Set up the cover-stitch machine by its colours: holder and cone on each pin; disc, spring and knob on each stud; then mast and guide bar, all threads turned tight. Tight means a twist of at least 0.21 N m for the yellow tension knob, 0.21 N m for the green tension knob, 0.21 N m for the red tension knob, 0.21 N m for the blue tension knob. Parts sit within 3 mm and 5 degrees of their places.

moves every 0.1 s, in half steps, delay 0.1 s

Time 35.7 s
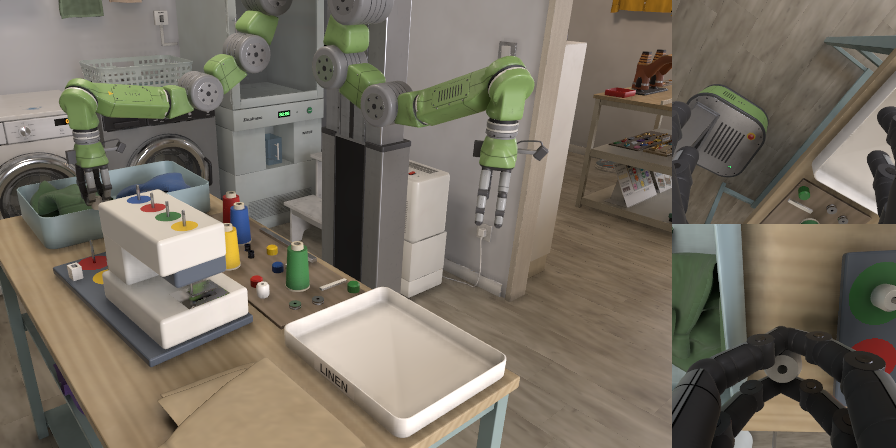C523 R348629589500600500567500425000t520499646i518505646m482501645r482494646e407569638 L578605524500600500468500405126t518574647i518426647m482426647r482574647e527563577

B506503520
B513505537
Rr500519490 B518506549
B518506551
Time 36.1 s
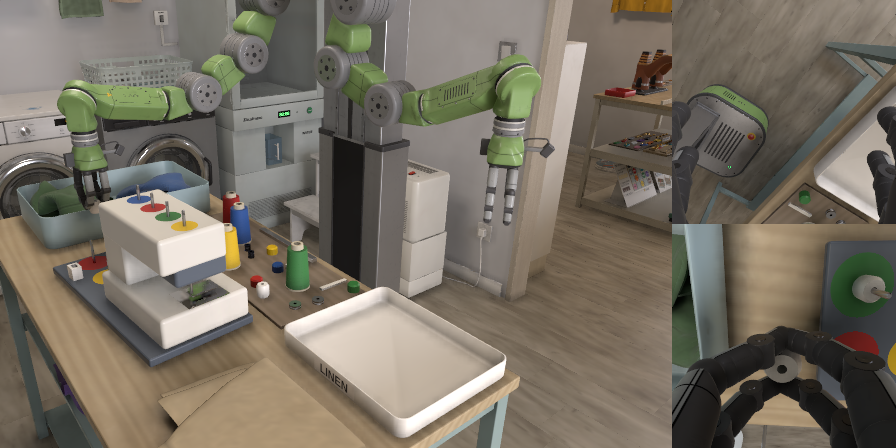C523 R350628575500600499572499431000t520499646i518505646m482500645r482494646e406569625 L585604528500600500476500403126t518574647i518426647m482426647r482574647e531563576

B515505542
B509503524
hold
hold
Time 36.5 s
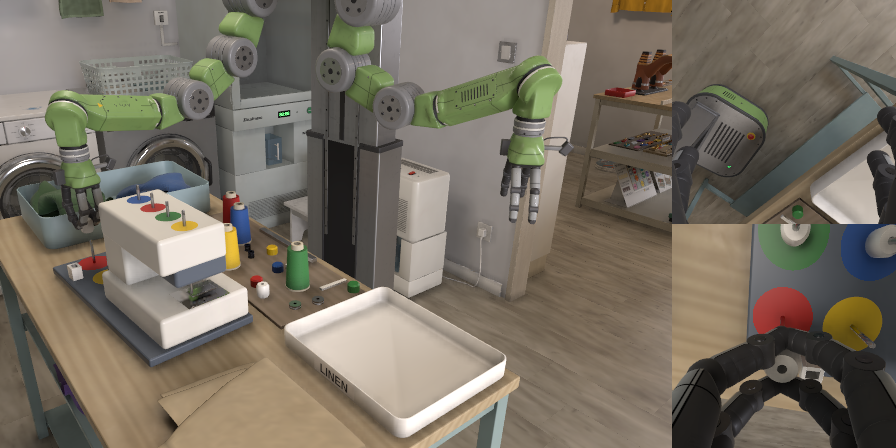C523 R355629553500600500579500439000t520499646i518505646m482501645r482494646e406569614 L594605530500600501486501401126t518574647i518426647m482426647r482574647e534563576

hold
hold
hold
hold
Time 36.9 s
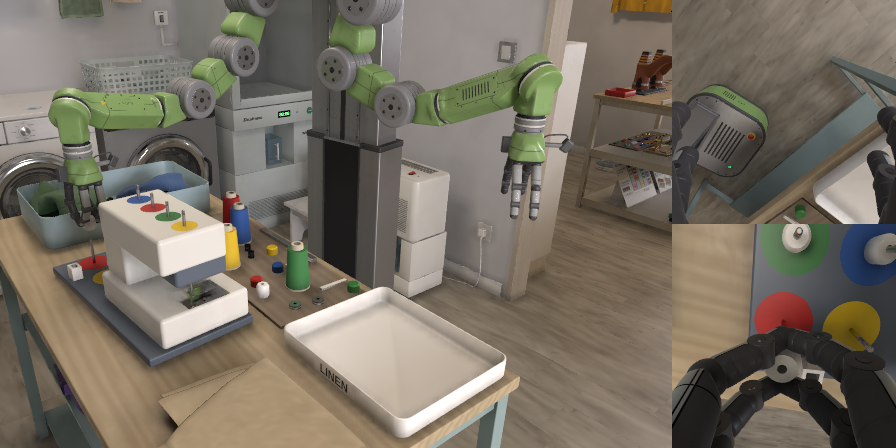C523 R356628556500600499579500439000t520499646i518505646m482501645r482494646e406569614 L594605533500600500486500401126t518574647i518426647m482426647r482574647e534563576

hold
hold
hold
hold
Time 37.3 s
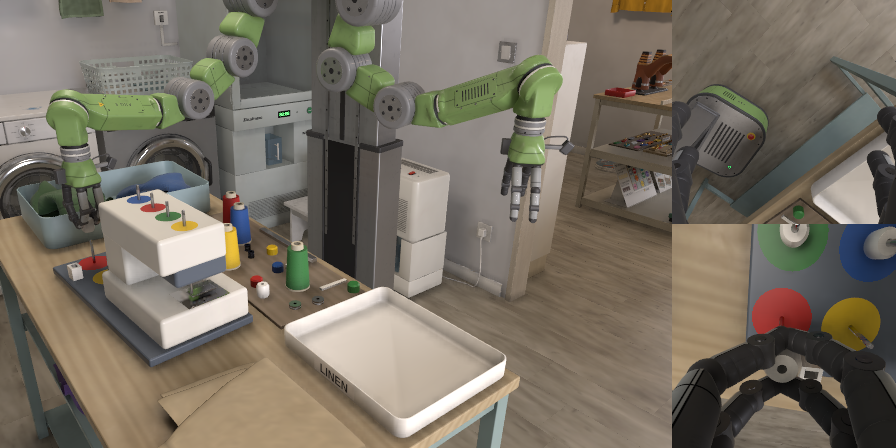C523 R355629555500600500579500439000t520499646i518505646m482500645r482494646e406569614 L593605531500600500486500401126t518574647i518426647m482426647r482574647e534563576

R494510511
R486520515
R481506515
R480486510
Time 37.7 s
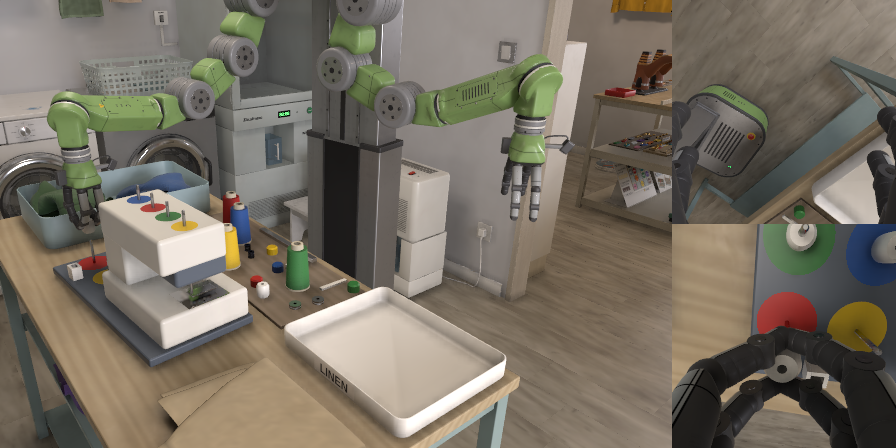C523 R354631557500600500579500439000t520499646i518505646m482501645r482494646e404569615 L594605532500600500486500401126t518574647i518426647m482426647r482574647e534563576

R499484502
R518496494
R521516493
R514530495
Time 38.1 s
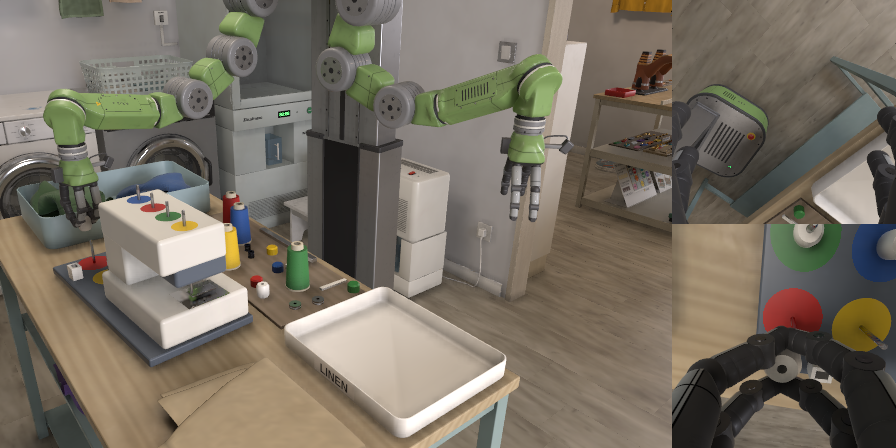C523 R354630556500600500579500439000t520499646i518505646m482501645r482494646e405569615 L594605532500600500486500401126t518574647i518426647m482426647r482574647e534563576

R507522498
hold
hold
hold
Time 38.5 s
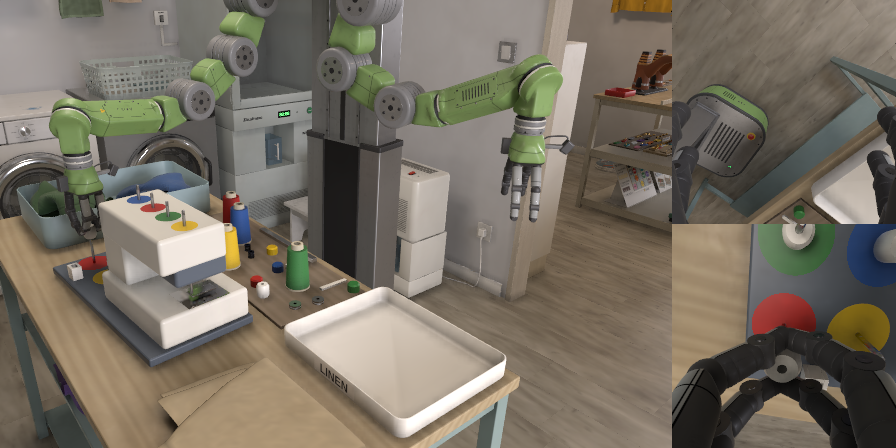C523 R355634556500600500579500439000t520499646i518505646m482501645r482494646e406570614 L593605532500600500486500401126t518574647i518426647m482426647r482574647e534563576

hold
hold
R499500504
R498500503
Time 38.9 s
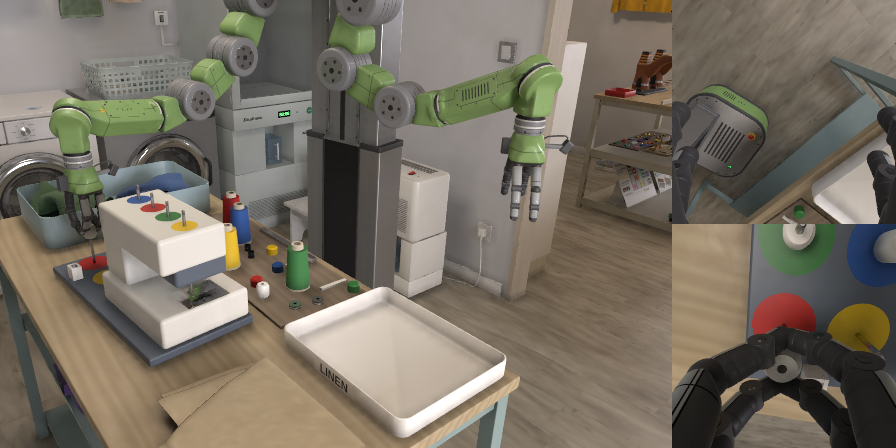C523 R355634556500600500579500439000t520499646i518505646m482501645r482494646e406570615 L594605532500600500486500401126t518574647i518426647m482426647r482574647e534563576

hold
hold
hold
R503504500
R504512498i500480489
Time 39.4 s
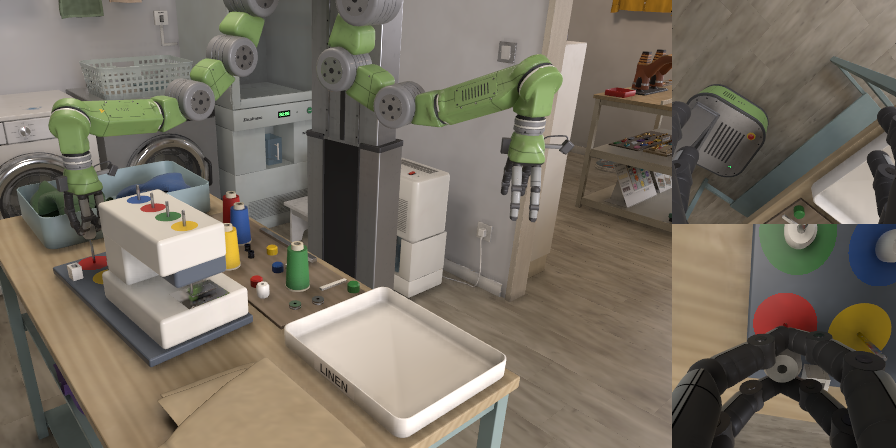C523 R355634556500600500579500439000t520499646i518505647m482501645r482494646e406570614 L594605532500600500486500401126t518574647i518426647m482426647r482574647e534563576

R501514498
R500512500
R500506503
hold
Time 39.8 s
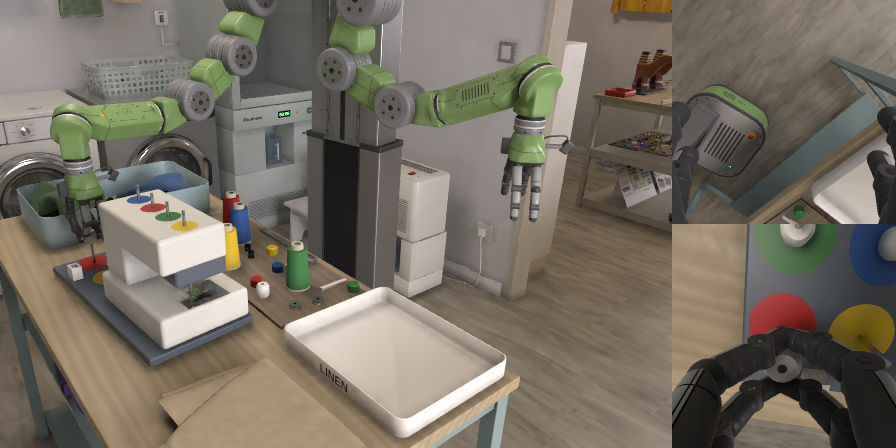C523 R355637555500600500579500439000t520499646i518505646m482501645r482494646e406570614 L594605532500600500486500401126t518574647i518426647m482426647r482574647e534563576

hold
hold
R499518502
R499538502
R500550503
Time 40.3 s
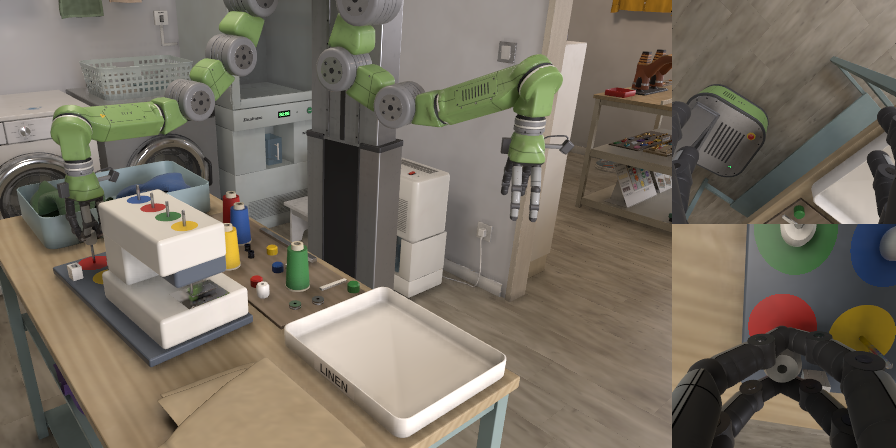C523 R355640555500600500579500439000t520499646i518505646m482501645r482494646e405570614 L594605532500600500486500401126t518574647i518426647m482426647r482574647e534563576

R500548503
R500538503
R500524503
R500510503
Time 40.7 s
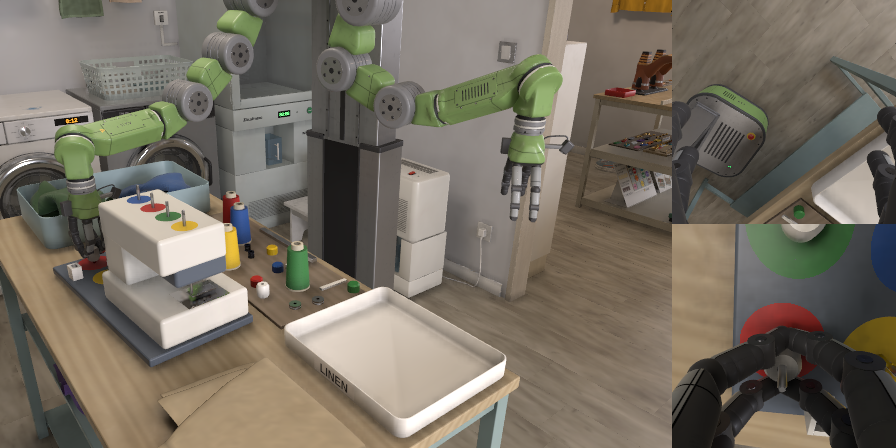C523 R355649555500600500579500439000t520499646i518505647m482501645r482494646e404570613 L593605532500600500486500401126t518574647i518426647m482426647r482574647e534563576

hold
R500500503
hold
Ri500480489r500519490
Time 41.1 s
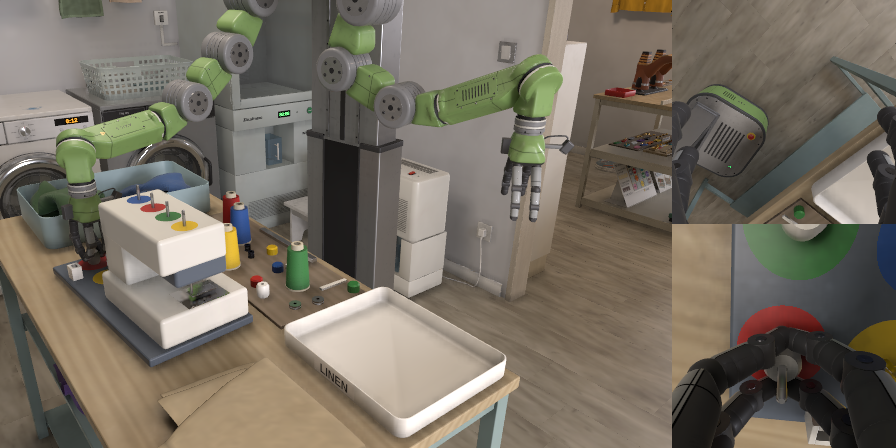C523 R355650555500600500579500439000t520499646i518505647m482501645r482494646e404570613 L594605532500600500486500401126t518574647i518426647m482426647r482574647e534563576

Rt498505496i500487493m500491494r500512493
R500498503t499493500i500501498m500505499r500499498
R500496503t499485501i500510500m500515501r500490500
R500492503t499484502i500514502m500517503r500488502
R500474503t499487501i500513501m500516502r500488502
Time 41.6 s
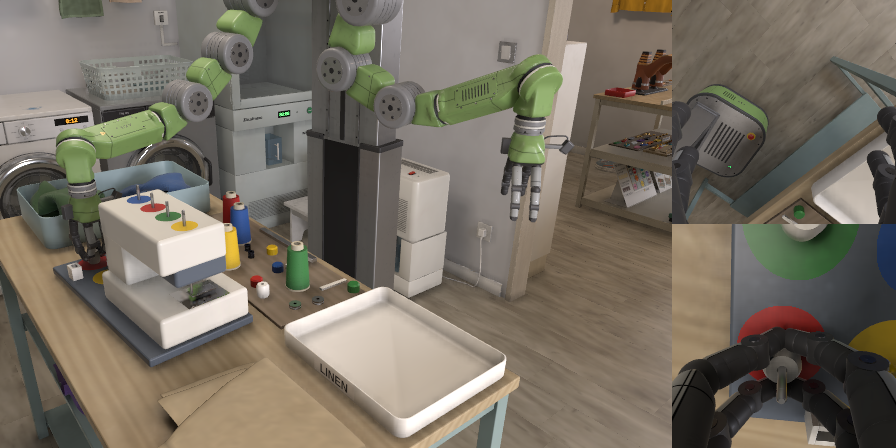C523 R355650555500600500579500439005t519489646i518510646m482509645r482489645e405570613 L594605532500600500486500401126t518574647i518426647m482426647r482574647e534563576

R502450504t499496500i500506500m500507501r500495501
R511422506500498500500i500501500m500501500r500499500
R526404512500494500500t500502500r500501500
R554402525501486498500
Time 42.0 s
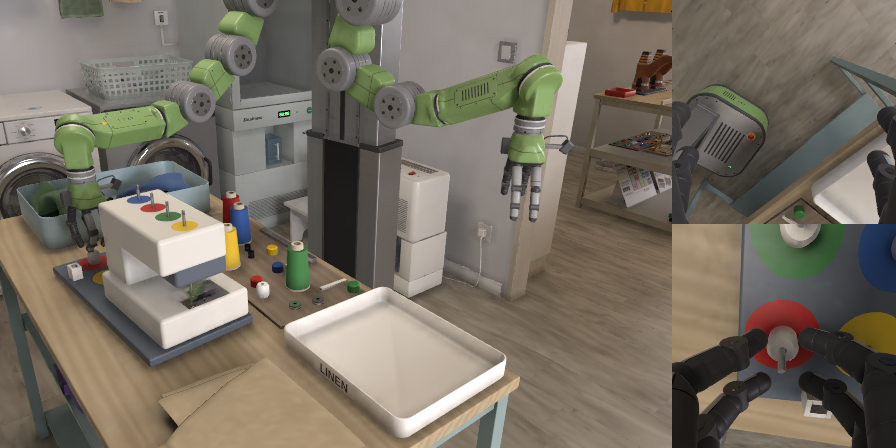C523 R357637556500600499580500440020t518482646i518518646m482518647r482482647e408572616 L593605532500600500486500401126t518574647i518426647m482426647r482574647e534563576

R585414538501478498500i500499500
R608436544501468498500
R624458543501458498500
R632480522502452497500
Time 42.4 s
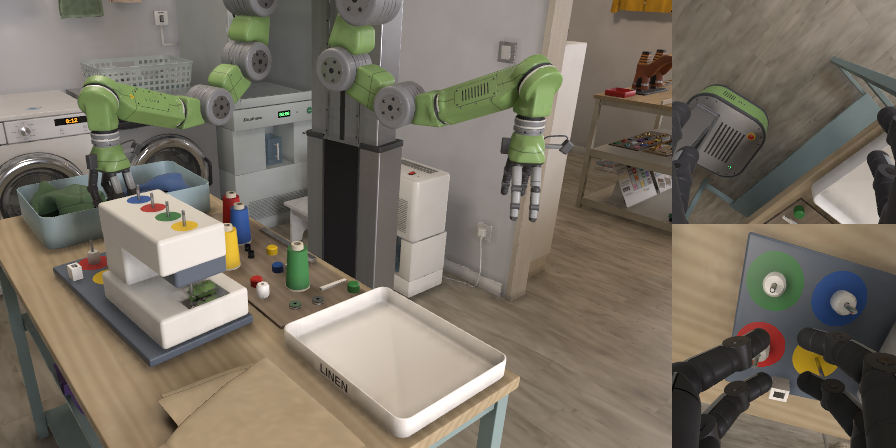C523 R376620564499600499590500456018t519483646i518517647m482517647r482483647e422576628 L594605532500600500486500401126t518574647i518426647m482426647r482574647e534563576

R635496499504450498500
R632508474503450500500
R630516454501450498500
R624524439501448496500
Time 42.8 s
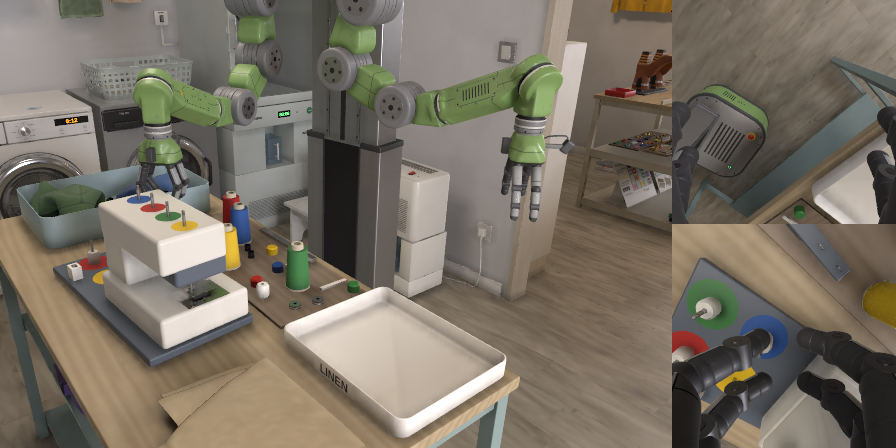C523 R405620562499600500600501491018t519483646i518517647m482517647r482483647e433578631 L594605532500600500486500401126t518574647i518426647m482426647r482574647e534563576

R618528430500448497500
R613530423498450499500
R610532421498450499500
R608536420500456497500
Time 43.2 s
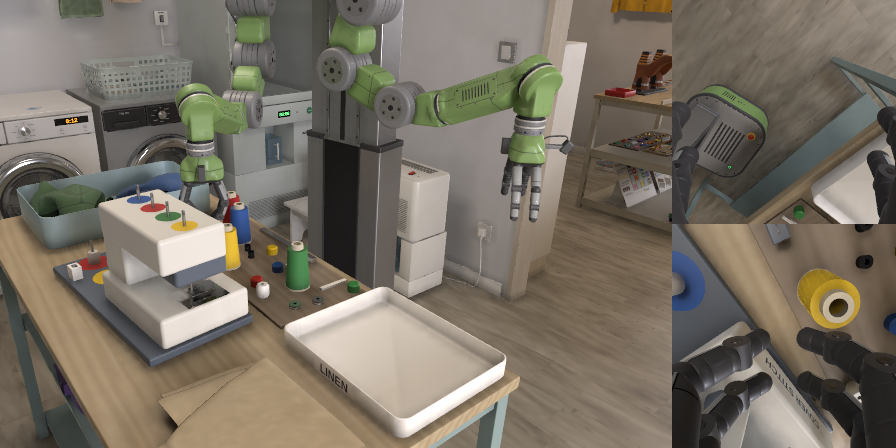C523 R430626546499600501596500529018t519483646i518517647m482517647r482483647e439577620 L594605532500600500486500401126t518574647i518426647m482426647r482574647e534563576

R607540421500462497500
R599546425497474498500
R589550435496484499500
R562548457
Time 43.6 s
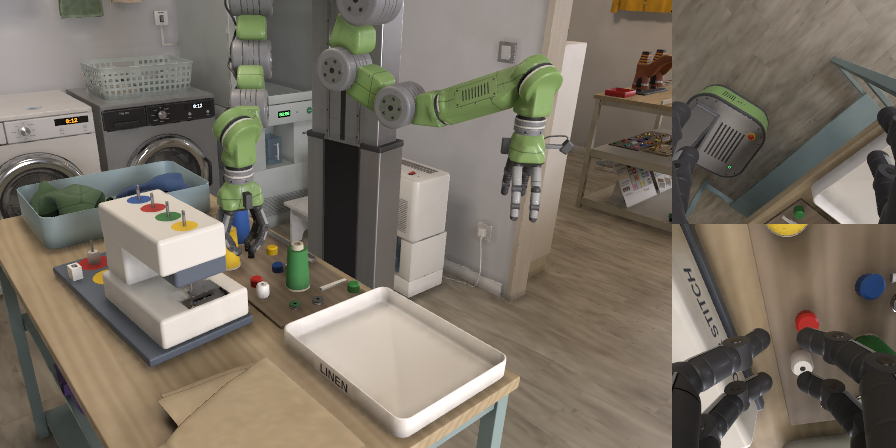C523 R452635530500600501586500551018t519483646i518517647m482517647r482483647e446572604 L594605532500600500486500401126t518574647i518426647m482426647r482574647e534563576

R533538477
R512522494497498498500
hold
hold
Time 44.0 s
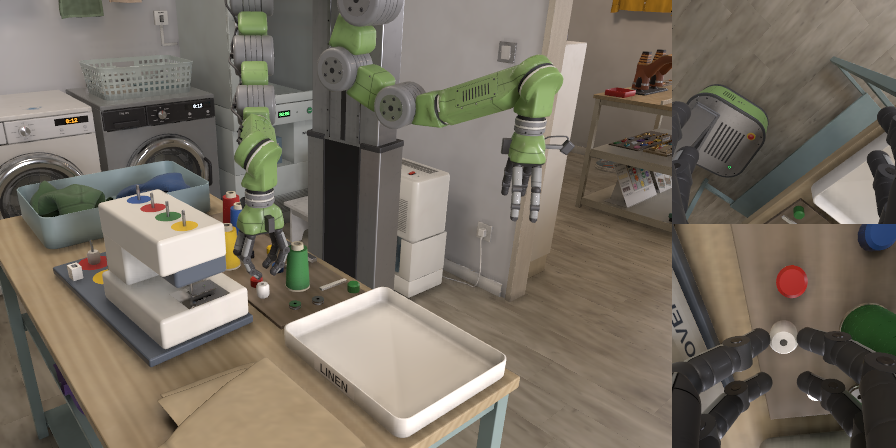C523 R459642525500600501585500553018t519483646i518517647m482517647r482483647e448570601 L594605532500600500486500401126t518574647i518426647m482426647r482574647e534563576

R500500503
R502502501
R502514501
R499528502
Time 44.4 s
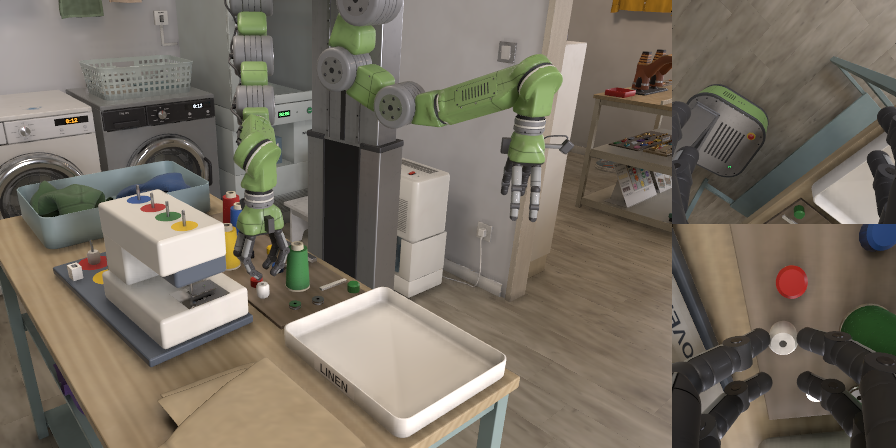C523 R459643525500600500584500554018t519483646i518517647m482517647r482483647e448570601 L594605532500600500486500401126t518574647i518426647m482426647r482574647e534563576

R499536502
R499536502
R500530503
R500520503
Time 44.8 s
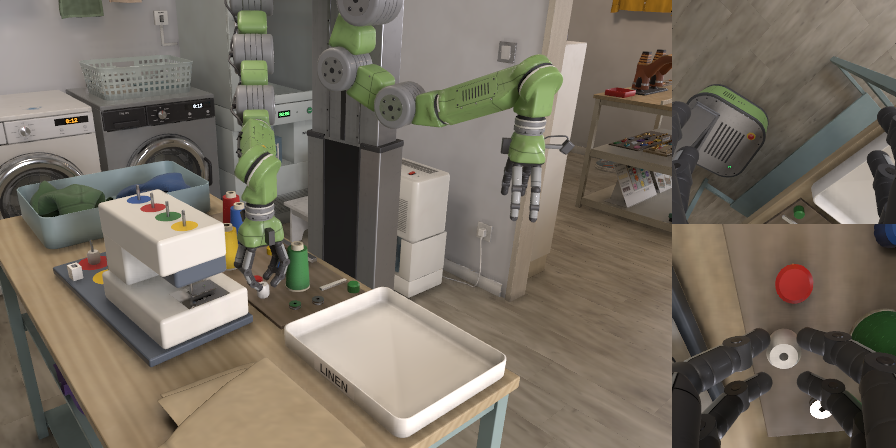C523 R459650525500600500584500554018t519483646i518517647m482517647r482483647e449570599 L594605532500600500486500401126t518574647i518426647m482426647r482574647e534563576

hold
R500500503
hold
hold
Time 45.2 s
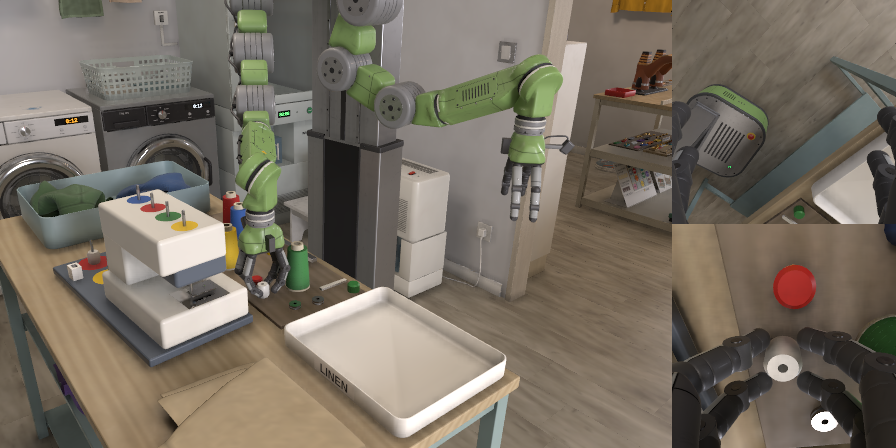C523 R459653525500600500584500554018t519483646i518517647m482517647r482483647e449570599 L594605532500600500486500401126t518574647i518426647m482426647r482574647e534563576

Rt500502500i500497500m500497500r500503500
Rt500505500i500495500m500495500r500505500
Ri500495500m500495500r500505500
Rt500505500i500495500m500495500r500505500
Rt500505500i500495500m500495500r500505500
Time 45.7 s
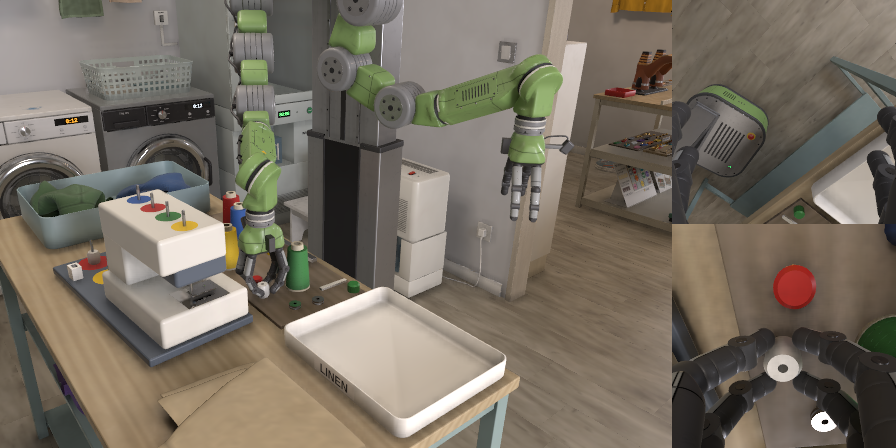C523 R459653525500600500584500554009t519488646i518513647m482513647r482487647e449570599 L594605532500600500486500401126t518574647i518426647m482426647r482574647e534563576

Rt500505500i500495500m500495500r500506500
Rt500505500i500495500m500495500r500506500
Rt500502499i500495498m500495498r500505498
Rt500507496i500488494m500488494r500512494
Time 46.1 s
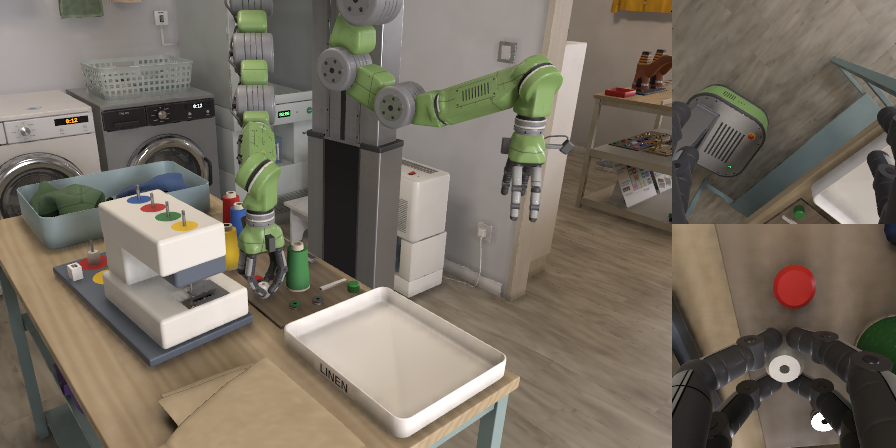C523 R459653525500600500584500554001t519492647i518509647m482510647r482491648e449570599 L594605532500600500486500401126t518574647i518426647m482426647r482574647e534563576

Rt500511493i500481489m500481489r500519489
R499496502t500511494m500483491
R499482502t499511495i500483492m500483492r500517491
R495464506i500483492
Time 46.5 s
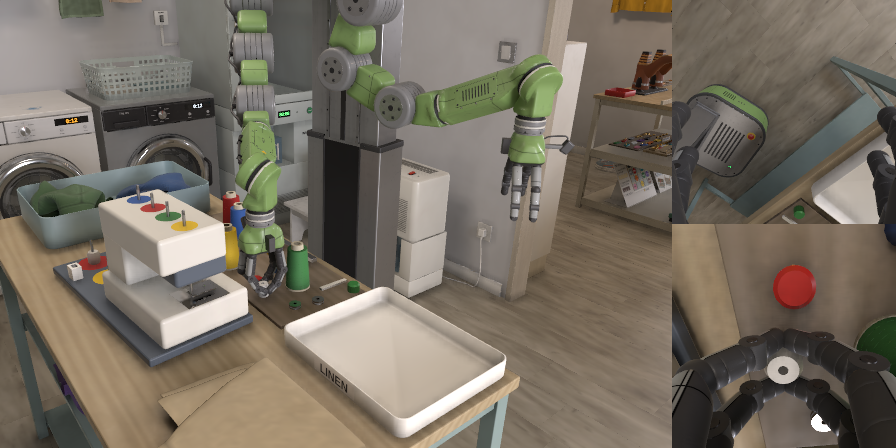C523 R459653525500600500584500554000t519494645i518506645m482506645r482495645e449570599 L594605532500600500486500401126t518574647i518426647m482426647r482574647e534563576

R482442519
R463424535
R441418553i500483491m500483491r500517491
R422420568
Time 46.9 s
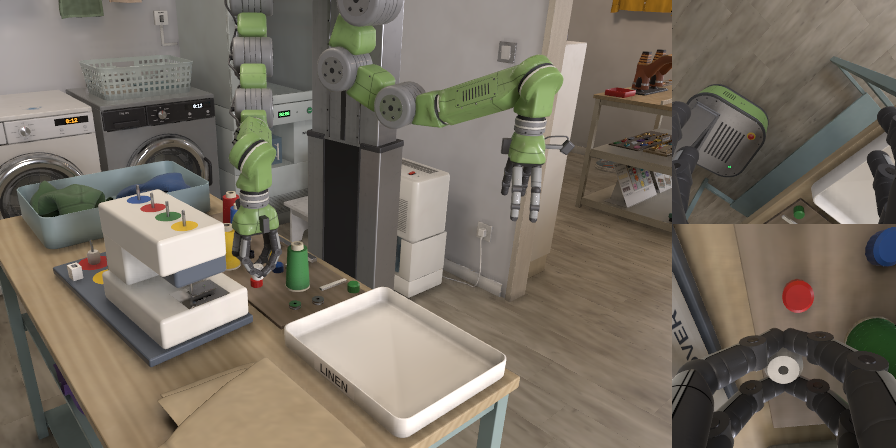C523 R453639529500600499584500554000t519494645i518505645m482505645r482495645e445575609 L594605532500600500486500401126t518574647i518426647m482426647r482574647e534563576

R411428578
R406438582
R403444582
R401448582
